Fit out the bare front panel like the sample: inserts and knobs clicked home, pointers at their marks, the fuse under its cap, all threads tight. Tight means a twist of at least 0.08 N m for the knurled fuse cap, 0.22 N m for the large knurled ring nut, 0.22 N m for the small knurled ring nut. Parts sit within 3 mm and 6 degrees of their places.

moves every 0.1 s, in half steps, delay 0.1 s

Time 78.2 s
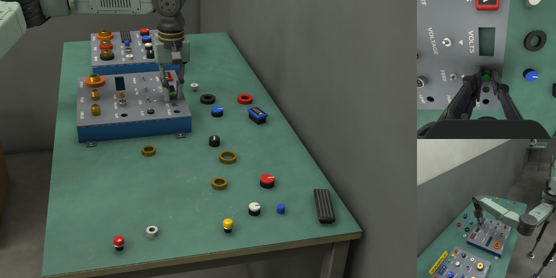C531 R475651551500600500598500520019e385595557

hold
hold
R502498500
R502496500
hold
hold
R502496500500500500511
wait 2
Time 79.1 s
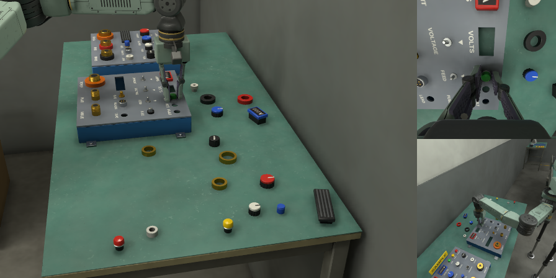C531 R476650551500600500598500520023e386594557

hold
hold
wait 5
R498486500
R498470498
R501450492
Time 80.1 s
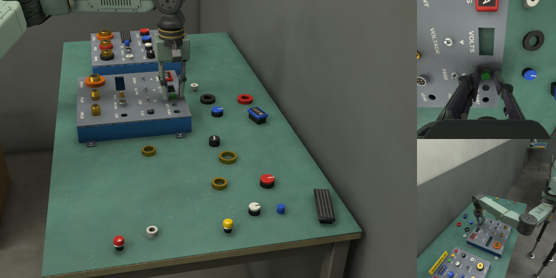C531 R476648551500600500598500520030e386594557

R506440481500500500505
R516448450
R524466418
R528482401
R528490399
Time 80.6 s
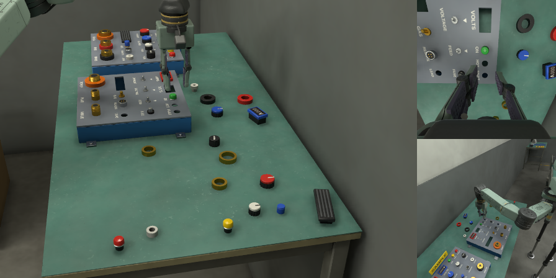C531 R479636538500600500598500520035e390587555

R528498401
R528502401
R530504399
R528504401
R528506399
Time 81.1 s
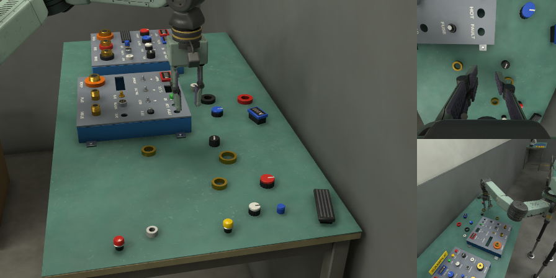C531 R487636508500600500598500520035e407583548

R528508399
R530512401
R528512403
R528514399
R528514401
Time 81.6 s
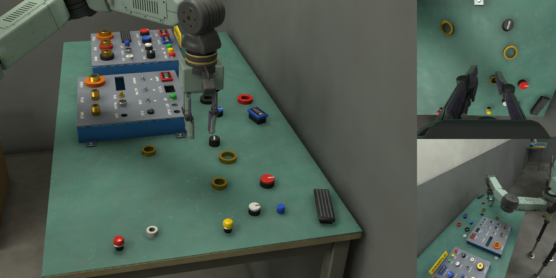C531 R494639484500600500598500520035e421583540

R528516401
R528518401
R530522401
R527524405
R527528405
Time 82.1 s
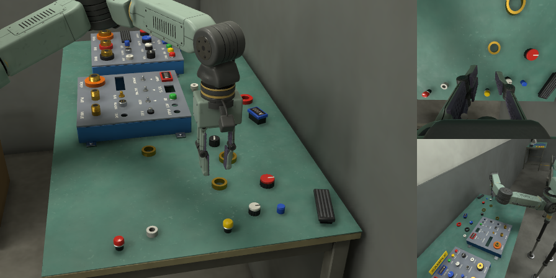C531 R502644457499600500598501520035e439584525

R525532410
R521532426
R517532444
R510528467
R504524482
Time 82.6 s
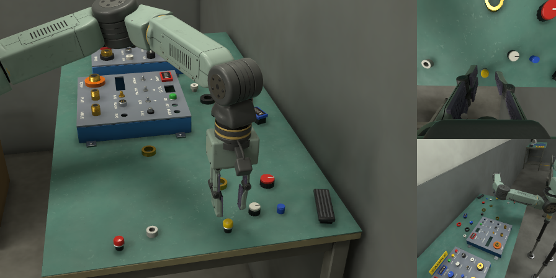C531 R507653437500600500598500520035e452589508

R503512494
hold
R500500500
hold
R500502500
R498508500
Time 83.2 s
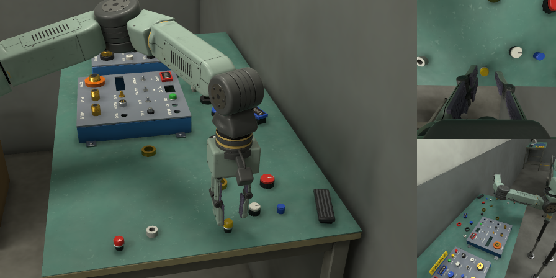C531 R508655436500600500598500520035e452590507

R494516499
R494520499
R498520500
R500518500
R500514500
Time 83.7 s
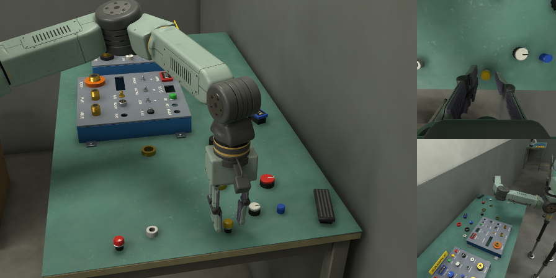C531 R507659436500600500598500520035e452591508

hold
hold
R500500500500500500481
hold
hold
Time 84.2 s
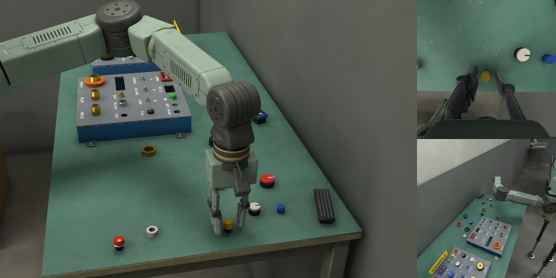C531 R507660436500600500598500520034e452592508

hold
hold
R500500500500500500494
hold
hold
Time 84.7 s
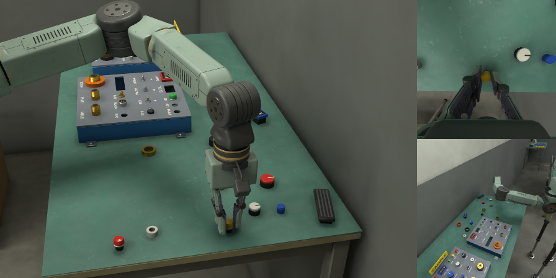C531 R507660436500600500598500520019e452592508

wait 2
R500486504
R499472512
R492462531
R484458554
R477460578
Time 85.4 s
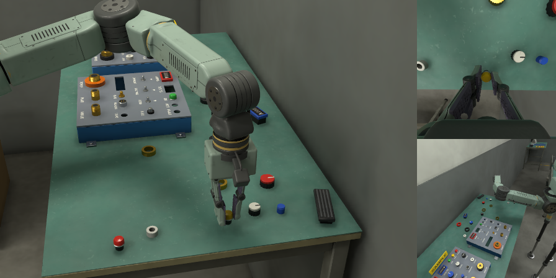C531 R506655439500600500598500520019e451590510

R475462594
R474466600
R472470603
R472472603
R472476601
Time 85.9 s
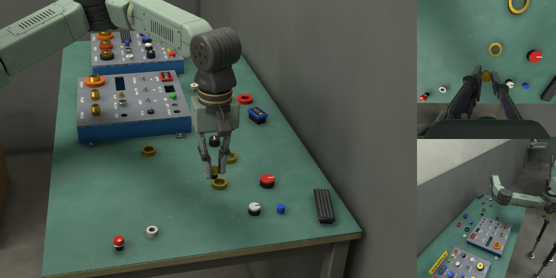C531 R500646463501600499598500520019e436584528

R472478601
R472480601
R469482605
R472484603
R471486605
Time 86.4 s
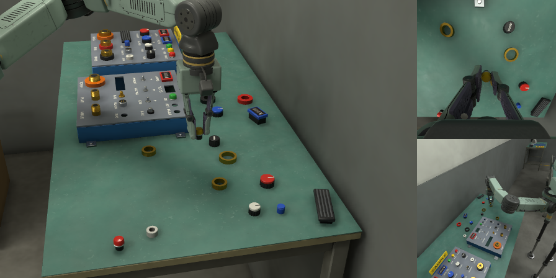C531 R492640491500600499598500520019e418583543

R471488605
R472490603
R472492603
R469496605
R471502605
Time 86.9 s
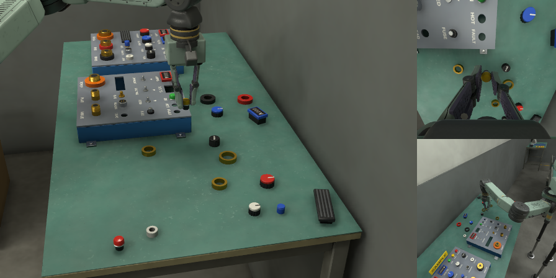C531 R483636522500600499598500520019e397584552

R474512598
R478522582
R486536551
R493546523
R500540504
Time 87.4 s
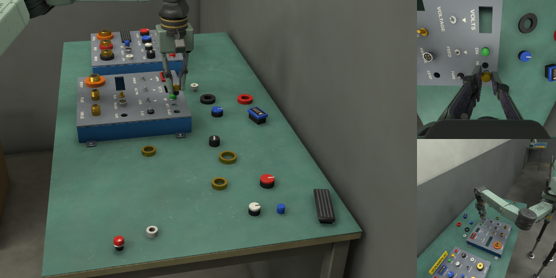C531 R478641542500600499598500520019e389588555

R500524500
hold
R500504500
hold
hold
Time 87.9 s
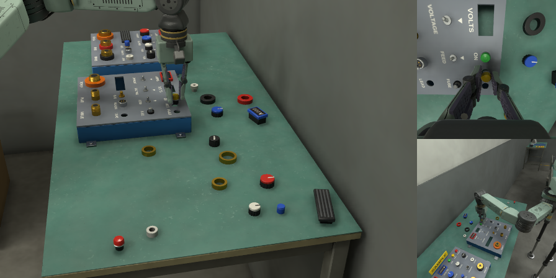C531 R478647543500600500598500520019e388591556

R498500498500500498490
R498502498
R498506498
R498510498
R500512500
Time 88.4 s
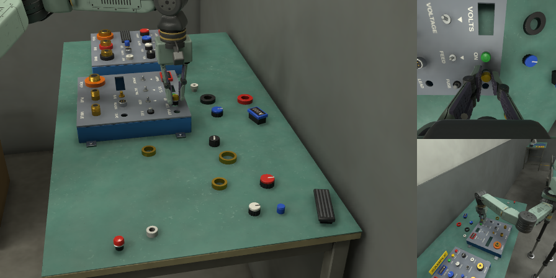C531 R477648542501600500598499520019e388591556

R500512500
R500512500
R500512500
R500510500
R500510500
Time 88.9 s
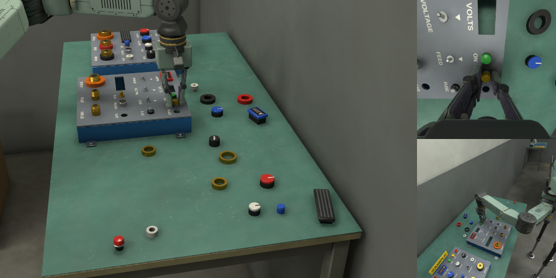C531 R477651542501600500598499520019e388593557

R500514500
R500518500
R500522500
R500526500
R502530500
R502532500
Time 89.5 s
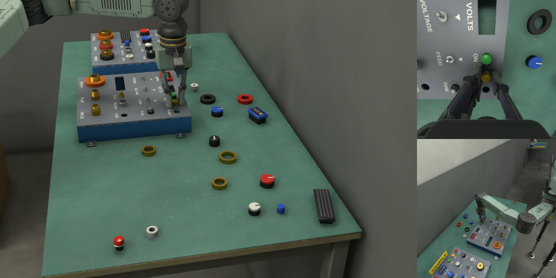C531 R477651542500600500598500520018e388593557

hold
hold
R500520500
R500510500
R500502500
R502496500
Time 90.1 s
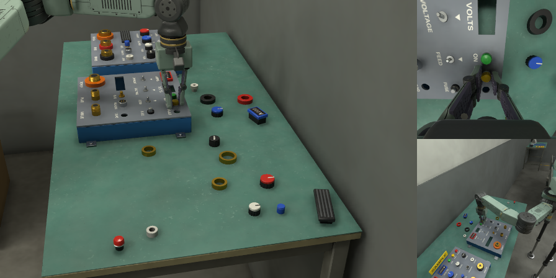C531 R477651542500600500598500520018e388593557

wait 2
R500500500
hold
R500498500
R500492500
R500486500
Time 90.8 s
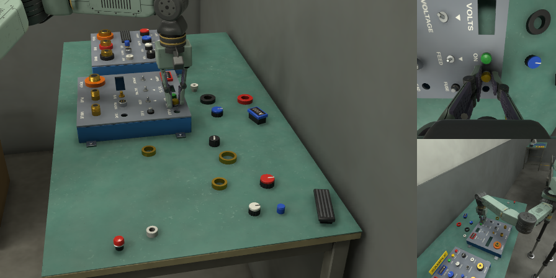C531 R477650542501600500598499520018e388593557

R500484500
R500484500
hold
hold
hold
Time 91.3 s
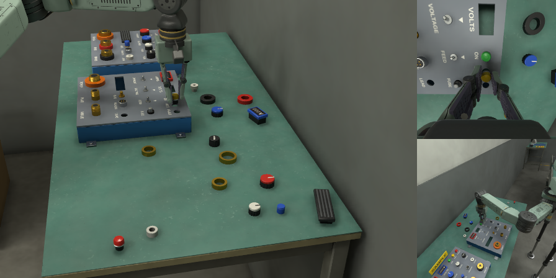C531 R477646542501600500598499520018e388591556

R500504500
R498506500
R498508500
R500510500
R500512500
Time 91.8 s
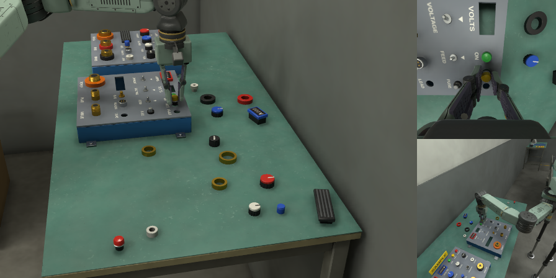C531 R477648542501600500598499520018e387591556

R500512500
R500510500
R500510500
R500512500
R500512500
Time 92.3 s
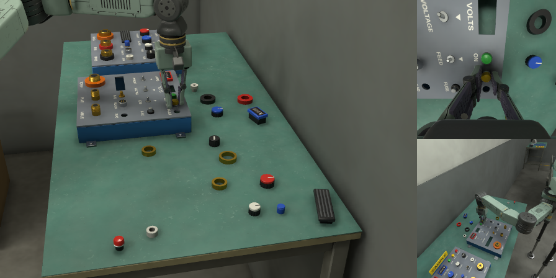C531 R477651542501600500598499520018e387593557

R500516500
R500522500
R500526500
R500530500
R500534500
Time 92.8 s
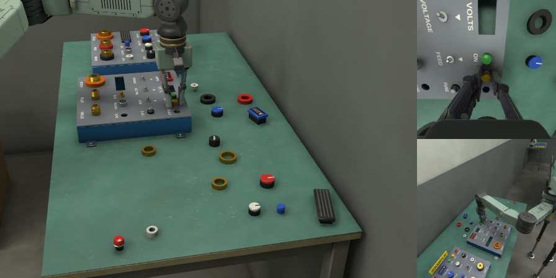C531 R477651542500600500598500520018e388593557

R500538500
hold
R500540500
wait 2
R500524500
R500512500
R500504500
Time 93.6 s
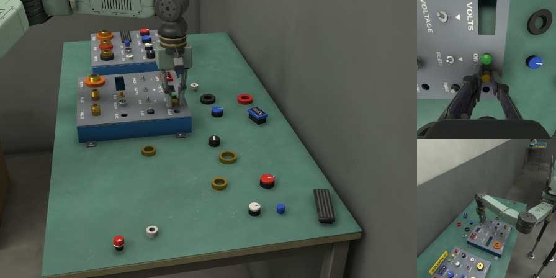C531 R477651542500600500598500520018e388593556

R500498500
R500496500
hold
hold
R500504500
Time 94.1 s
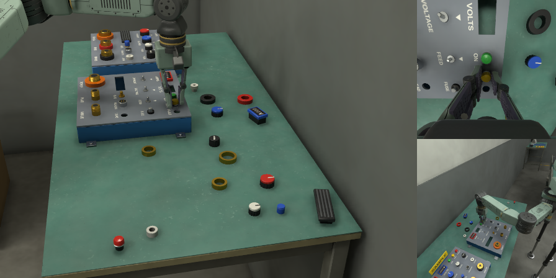C531 R477650542501600500598499520018e387593557

R500506500500500500511
hold
hold
hold
R498502500
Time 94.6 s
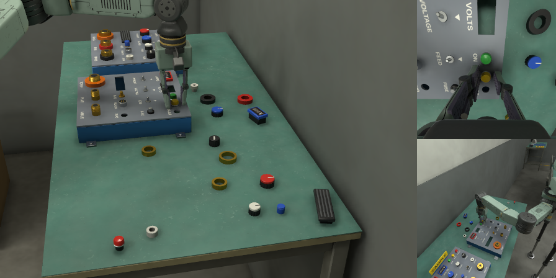C531 R477651542501600500598499520029e387593557

R498494500
R500486500
R500480500
R500482500
R498488500
